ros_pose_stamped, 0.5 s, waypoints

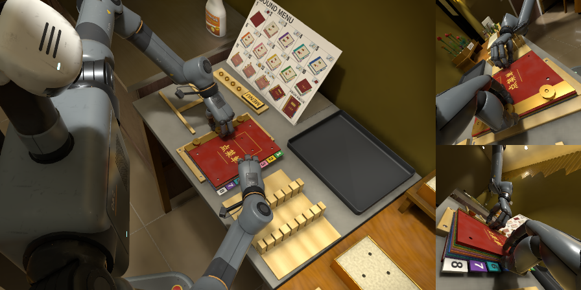R 424 260 42, 7 64 -77, 8 76 64, 12, tips 17 33 123, 25 61 125, 6 61 124, -14 61 121. L 368 426 48, 0 0 -100, -60 80 0, 20, tips 21 -27 123, 25 -63 124, 6 -64 123, -14 -43 56. Base. Camera 262 -395 1042, 8 61 -79, 99 -13 -1
right_pose: {position: {x: 0.4242, y: 0.2603, z: 0.0417}, orientation: {x: 0.050, y: 0.939, z: 0.340, w: 0.020}}
right_gripper: {position: 0.0117}
right_thumb: {thumb_x: 0.0170, thumb_y: 0.0329, thumb_z: 0.1230}
right_index: {index_x: 0.0248, index_y: 0.0612, index_z: 0.1248}
right_middle: {middle_x: 0.0056, middle_y: 0.0610, middle_z: 0.1244}
right_ring: {ring_x: -0.0139, ring_y: 0.0614, ring_z: 0.1208}
left_pose: {position: {x: 0.3684, y: 0.4261, z: 0.0483}, orientation: {x: -0.318, y: 0.948, z: -0.001, w: 0.001}}
left_gripper: {position: 0.0202}
left_thumb: {thumb_x: 0.0210, thumb_y: -0.0268, thumb_z: 0.1231}
left_index: {index_x: 0.0250, index_y: -0.0629, index_z: 0.1235}
left_middle: {middle_x: 0.0056, middle_y: -0.0642, middle_z: 0.1226}
left_ring: {ring_x: -0.0136, ring_y: -0.0429, ring_z: 0.0560}
base: {forward: 0.0000, left: 0.0000, turn_left: 0.000}

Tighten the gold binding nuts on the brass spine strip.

right_pose: {position: {x: 0.4242, y: 0.2615, z: 0.0414}, orientation: {x: 0.050, y: 0.939, z: 0.340, w: 0.020}}
right_gripper: {position: 0.0092}
right_thumb: {thumb_x: 0.0190, thumb_y: 0.0349, thumb_z: 0.1230}
right_index: {index_x: 0.0246, index_y: 0.0618, index_z: 0.1247}
right_middle: {middle_x: 0.0056, middle_y: 0.0603, middle_z: 0.1244}
right_ring: {ring_x: -0.0134, ring_y: 0.0607, ring_z: 0.1207}
left_pose: {position: {x: 0.3605, y: 0.4235, z: 0.0677}, orientation: {x: -0.398, y: 0.917, z: 0.000, w: 0.002}}
left_gripper: {position: 0.0363}
left_thumb: {thumb_x: 0.0170, thumb_y: -0.0202, thumb_z: 0.1235}
left_index: {index_x: 0.0263, index_y: -0.0725, index_z: 0.1246}
left_middle: {middle_x: 0.0056, middle_y: -0.0719, middle_z: 0.1245}
left_ring: {ring_x: -0.0136, ring_y: -0.0419, ring_z: 0.0609}
base: {forward: 0.0001, left: 0.0000, turn_left: -0.001}
